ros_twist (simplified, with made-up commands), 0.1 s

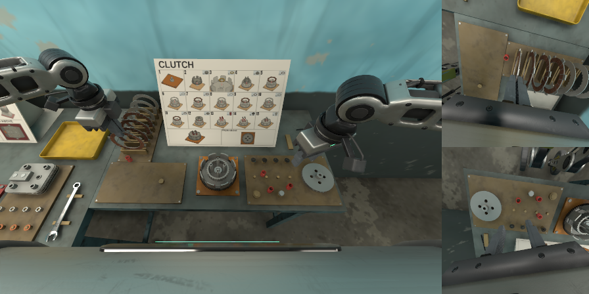R 322 -230 133, 0 0 -100, -33 94 0, 42. L 421 315 128, 1 0 -100, 100 -2 1, 2. Base. Head 0 57. Camera 110 0 526, 54 0 -84, 0 -100 0

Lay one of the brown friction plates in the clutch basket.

right_twist: {linear: {x: 0.000, y: 0.000, z: 0.000}, angular: {x: 0.00, y: 0.00, z: 0.00}}
right_gripper: {position: 0.042}
left_twist: {linear: {x: -0.023, y: -0.079, z: 0.057}, angular: {x: -0.24, y: -0.33, z: -0.32}}
left_gripper: {position: 0.000}
cmd_vel: {linear: {x: 0.000, y: 0.000}, angular: {z: 0.00}}
head: {pan: 0.00, tilt: 0.00}
